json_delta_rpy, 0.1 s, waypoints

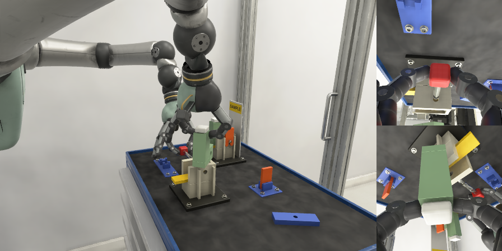R 480 -181 178, 27 27 -93, -65 76 3, 24, tips 0 -23 129, 23 79 145, 0 19 131, -23 78 145. L 518 -12 82, -5 -45 -89, 99 -13 1, 17, tips 0 19 144, 23 -82 144, 0 -16 146, -23 -82 144. Base. Camera 160 -670 370, 48 83 -27, 87 -50 0

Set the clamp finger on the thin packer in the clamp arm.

{"right": {"position": {"x": 0.4, "y": 7.4, "z": 5.8}, "rotation": {"roll": 0.5, "pitch": -0.5, "yaw": -9.2}, "grip": 0.08, "thumb": {"thumb_x": 0.0, "thumb_y": 12.8, "thumb_z": -6.8}, "index": {"index_x": 0.0, "index_y": -0.4, "index_z": 0.2}, "middle": {"middle_x": 0.0, "middle_y": -19.7, "middle_z": -12.7}, "ring": {"ring_x": 0.0, "ring_y": 0.1, "ring_z": -0.1}}, "left": {"position": {"x": -1.0, "y": 0.6, "z": 1.4}, "rotation": {"roll": 0.1, "pitch": 0.1, "yaw": 0.0}, "grip": 0.02, "thumb": {"thumb_x": 0.0, "thumb_y": -21.6, "thumb_z": -9.7}, "index": {"index_x": 0.0, "index_y": 0.4, "index_z": 0.2}, "middle": {"middle_x": 0.0, "middle_y": 31.8, "middle_z": -17.1}, "ring": {"ring_x": 0.0, "ring_y": 0.4, "ring_z": 0.2}}, "base": {"forward": 0.0, "left": -0.1, "turn_left": 0.0}}
